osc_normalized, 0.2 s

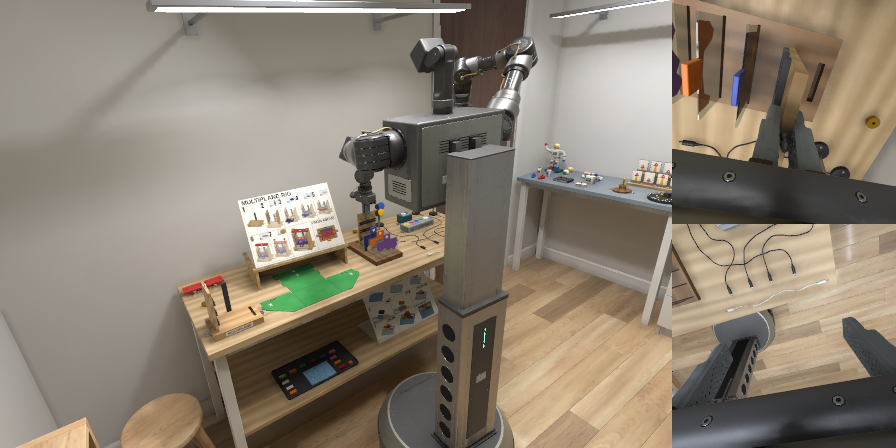R 428 -468 533, 0 0 -100, 0 -100 0, 110. L 589 -28 176, 0 0 -100, 100 4 0, 10. Base. Camera -885 875 840, 83 -41 -37, -47 -88 -8

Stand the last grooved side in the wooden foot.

[0.000, 0.000, 0.000, 0.000, 0.000, 0.000, -1.00, -0.004, 0.007, 0.174, 0.000, 0.000, 0.000, 1.00, 0.000, 0.000, 0.000]
